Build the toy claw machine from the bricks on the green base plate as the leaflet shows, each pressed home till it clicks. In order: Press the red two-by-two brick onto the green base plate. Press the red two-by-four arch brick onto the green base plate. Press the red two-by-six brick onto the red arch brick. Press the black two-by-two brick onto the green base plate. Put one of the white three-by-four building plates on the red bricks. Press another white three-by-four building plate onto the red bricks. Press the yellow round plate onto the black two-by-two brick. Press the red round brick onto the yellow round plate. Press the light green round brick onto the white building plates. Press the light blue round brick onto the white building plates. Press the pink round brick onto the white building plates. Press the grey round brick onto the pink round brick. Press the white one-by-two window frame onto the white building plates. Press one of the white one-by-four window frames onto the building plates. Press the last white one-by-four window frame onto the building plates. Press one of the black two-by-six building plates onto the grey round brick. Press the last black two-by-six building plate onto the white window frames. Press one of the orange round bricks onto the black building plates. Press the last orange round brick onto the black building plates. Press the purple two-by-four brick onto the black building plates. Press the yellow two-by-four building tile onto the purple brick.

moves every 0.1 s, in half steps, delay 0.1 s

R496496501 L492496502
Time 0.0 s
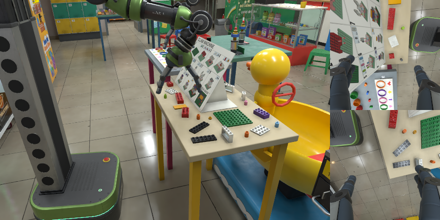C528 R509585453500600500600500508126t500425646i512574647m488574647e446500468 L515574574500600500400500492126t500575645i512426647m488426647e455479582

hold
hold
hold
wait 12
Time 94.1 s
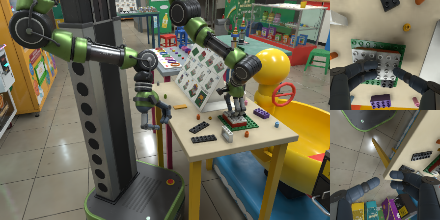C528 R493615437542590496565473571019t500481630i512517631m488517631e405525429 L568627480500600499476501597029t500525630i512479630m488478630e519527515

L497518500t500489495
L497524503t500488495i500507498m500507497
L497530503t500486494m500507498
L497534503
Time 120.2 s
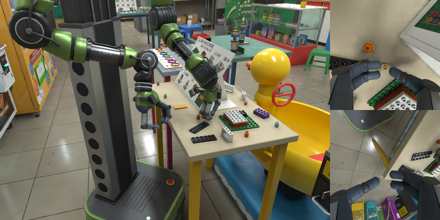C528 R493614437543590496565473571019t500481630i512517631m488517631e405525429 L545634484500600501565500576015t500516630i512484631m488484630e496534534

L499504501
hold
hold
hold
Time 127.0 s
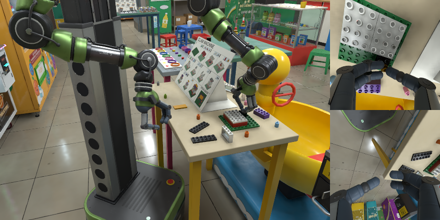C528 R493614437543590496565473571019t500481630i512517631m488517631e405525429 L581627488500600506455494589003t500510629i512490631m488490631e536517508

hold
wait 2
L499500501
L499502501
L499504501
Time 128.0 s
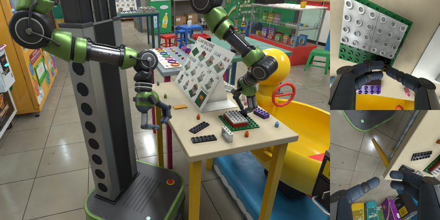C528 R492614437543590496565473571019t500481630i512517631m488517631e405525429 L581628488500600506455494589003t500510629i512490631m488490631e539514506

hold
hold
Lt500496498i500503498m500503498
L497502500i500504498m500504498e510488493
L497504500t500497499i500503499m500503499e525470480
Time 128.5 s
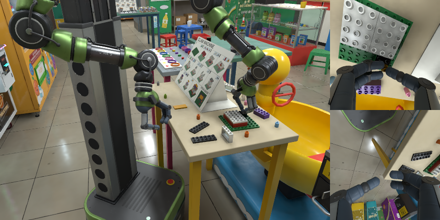C528 R493614437543590496565472571019t500481630i512517631m488517631e405525429 L581628488500600507455494589002t500510629i512490630m488490631e539514506

L496504501e539456471
Le531462477
Le514480488
Lt500496498m500503498e503494497
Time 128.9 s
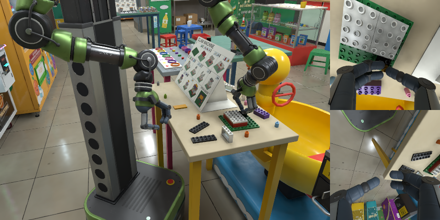C528 R493615437543590496565473571019t500481630i512517631m488517631e405525429 L582628488500600506455494589002t500510629i512491630m488490631e545508502

Li500503499e497500500
Lm500504498e496502501
Lt500495497i500504499e494502503
Le494502503
Le494502503
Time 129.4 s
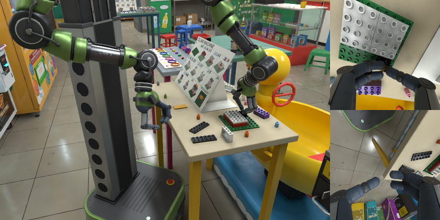C528 R493614437543590496565473571019t500481630i512517631m488517631e405525429 L582628488500600506455494589002t500510629i512491630m488490631e545507501

Le494502503
Le496502501
Le496502501
Le496502501
Le494502503
Lt500494497e492506506
L496502501t500497498i500502499m500502498e478522514
L497498500t500502500i500498500m500498499e464540526
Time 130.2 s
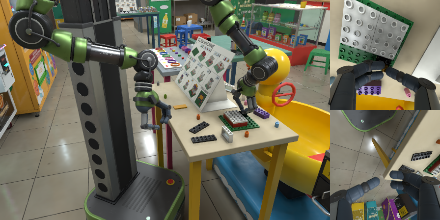C528 R493614437543590496565473571019t500481630i512517631m488517631e405525429 L582628488500600506455494589002t500510629i512491630m488490631e545508501

L497494500t500505501i500495501m500496500e455546532
L497490503t500505501i500494501m500495500e457542530
L499482501t500504501i500496501e461534529
L499476501e462532527
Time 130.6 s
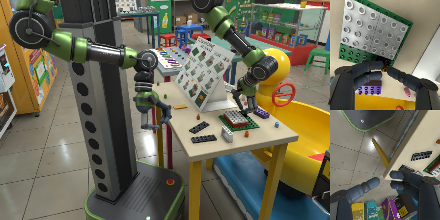C528 R493614437542590496565473571019t500481630i512517631m488517631e405525429 L581627487499600507455494589011t500514629i512486630m488487630e537516507

L499474501e468526525
L500472508500496500500t500503500i500497500m500497500e475522523
L512468537501478504500
L525464575502456510500
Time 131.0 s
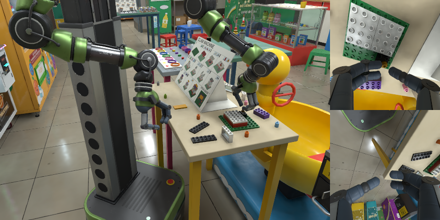C528 R492614437543590496565473571019t500481630i512517631m488517631e405525429 L582623488499600507454494589016t500517630i512484630m488484630e532521512

L537468614503436514500
L540476642504424515500
L539486658506420514500
L534492664506420511500
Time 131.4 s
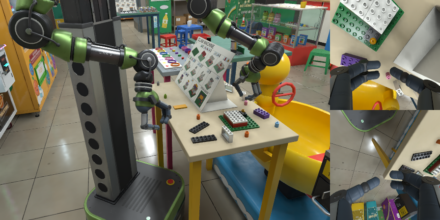C528 R493615437543590496565472571019t500481630i512517631m488517631e405525429 L587618505490599506428489569018t500518630i512483630m488483630e538520520

L525500667504422501500
L518502665504426490500
L505504661504428479500
L492502657505430472500
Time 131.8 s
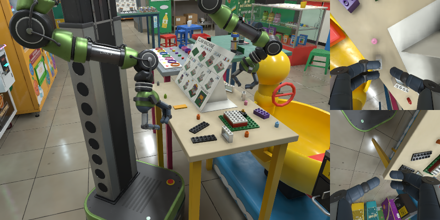C528 R493614438542590496565473571019t500481630i512517631m488517631e405525429 L593618537487599502403487522018t500518630i512483630m488483630e542520540

L473502655507430470500
L456500652507428470500
L439500649505426477500
L429502645504422487500
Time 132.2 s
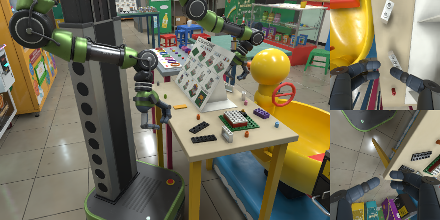C528 R493614438542590496565473571019t500481630i512517631m488517631e405525429 L590619562502600502401502484018t500518630i512483630m488483630e529527548

L428510637497424500500
L431518623492430509500
L449528590492448509500
L467532551493468507500
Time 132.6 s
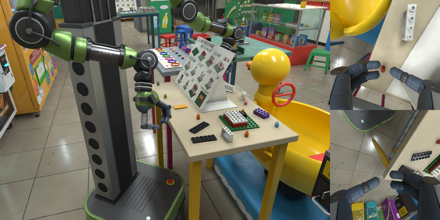C528 R492614438543590496565473571019t500481630i512517631m488517631e405525429 L578620586504600502419504441018t500518630i512483630m488483630e521529557

L485528521
L493518507
L497508500
hold
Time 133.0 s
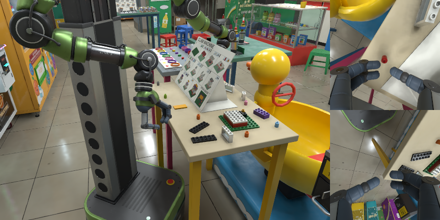C528 R493614438542590496565473571019t500481630i512517631m488517631e405525429 L573625593500600499428500430018t500518630i512483630m488483630e524526564

hold
hold
hold
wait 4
L497498497
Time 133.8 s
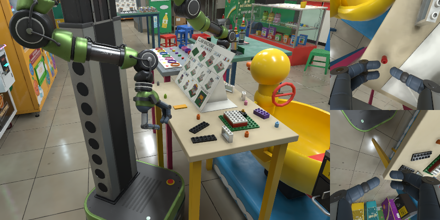C528 R493614438542590496565473571019t500481630i512517631m488517631e405525429 L573626593500600500428500430018t500518630i512483630m488483630e525526564

hold
hold
hold
L501506496500498500500
L504516490501498501500
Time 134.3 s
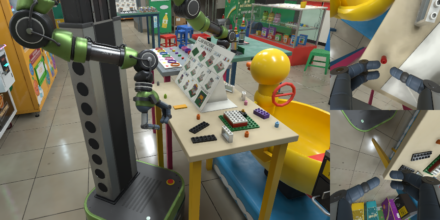C528 R493614438542590496565473571019t500481630i512517631m488517631e405525429 L573626593500600500428500430018t500518630i512483630m488483630e525526564

L504528490
L503534494
L500534500
L497526500
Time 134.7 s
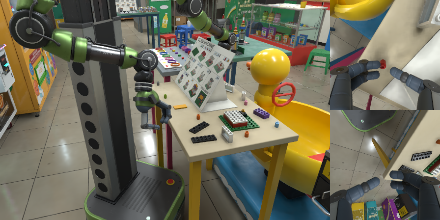C528 R493614438542590496565473571019t500481630i512517631m488517631e405525429 L574631592500600500429500430018t500518630i512483630m488483630e530523567

L497514500
hold
hold
Lt500496500i500504500m500504500
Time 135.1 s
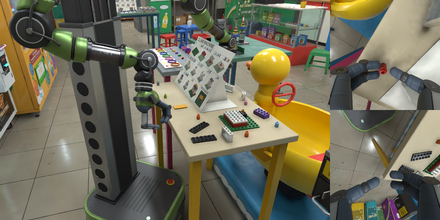C528 R493614438542590496565473571019t500481630i512517631m488517631e405525429 L574634592500600500429500430018t500518630i512483630m488483630e533521568

Lt500495500i500505500m500505500
Lt500495500i500505500
Lt500495500i500505500m500505500
Lt500495500i500505500m500505500
